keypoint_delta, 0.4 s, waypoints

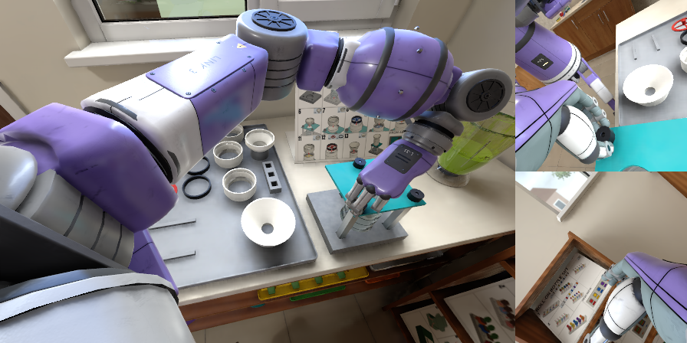R 331 406 -213, 61 0 79, 79 0 -61, 96, tips 15 -12 123, 21 106 124, 4 106 125, -13 107 122. L 205 334 234, 0 100 0, 81 0 58, 19, tips 15 -29 124, 24 -63 125, 7 -63 125, -10 -42 56. Base. Head 50 46. Camera 500, 0 72 69, 100 0 0

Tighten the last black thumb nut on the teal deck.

R500500500t500500500i500500500m500500500r500500500 L500501500487500494512500510t500497500i500501500m500501500r500499500 B500500500
